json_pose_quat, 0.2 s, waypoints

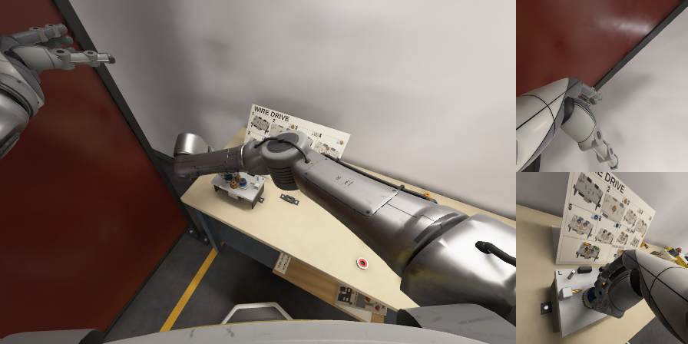R 643 89 127, 0 0 -100, 30 -95 0, 21, tips 15 31 135, 26 68 136, 7 68 135, -10 46 60. L 552 291 634, 83 -56 -10, -56 -82 -7, 104, tips 9 10 133, 25 -112 135, 6 -113 135, -11 -113 131. Base. Camera 131 0 781, 62 -4 -78, -5 -100 0
{"right": {"position": [0.643, 0.089, 0.127], "rotation": [0.001, 0.989, 0.150, 0.001], "gripper": 0.021, "thumb": [0.015, 0.031, 0.135], "index": [0.026, 0.068, 0.136], "middle": [0.007, 0.068, 0.135], "ring": [-0.010, 0.046, 0.060]}, "left": {"position": [0.552, 0.291, 0.634], "rotation": [0.174, 0.701, -0.241, 0.648], "gripper": 0.104, "thumb": [0.009, 0.010, 0.133], "index": [0.025, -0.112, 0.135], "middle": [0.006, -0.113, 0.135], "ring": [-0.011, -0.113, 0.131]}, "base": [0.000, 0.000, 0.000]}

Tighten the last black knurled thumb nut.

{"right": {"position": [0.645, 0.089, 0.129], "rotation": [0.002, 0.919, 0.394, 0.001], "gripper": 0.027, "thumb": [0.015, 0.027, 0.134], "index": [0.026, 0.072, 0.135], "middle": [0.007, 0.073, 0.135], "ring": [-0.010, 0.046, 0.061]}, "left": {"position": [0.552, 0.291, 0.635], "rotation": [0.173, 0.701, -0.241, 0.648]}}
